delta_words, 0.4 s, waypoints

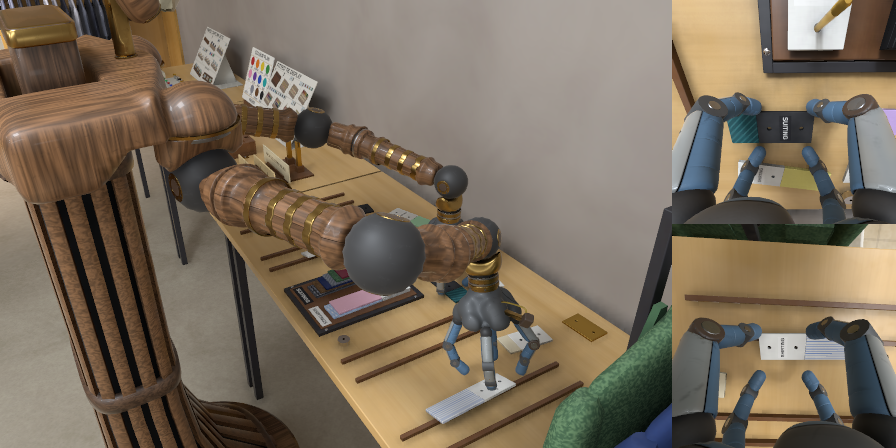R 286 863 905, 12 97 -23, -96 17 23, 91, tips 0 -56 178, 55 0 179, 0 55 178, -55 0 179. L 255 907 1295, 0 100 0, -95 0 30, 91, tips 0 56 179, 56 0 179, 0 -55 179, -55 0 179. Base. Camera 928, -2 49 87, 100 4 0

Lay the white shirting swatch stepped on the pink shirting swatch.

R right 0 close 1t500500500i500500500m500500500r500500500 L down 3 tipaway 0 close 2t500497500i497500500m500503500r503500500 B500500500
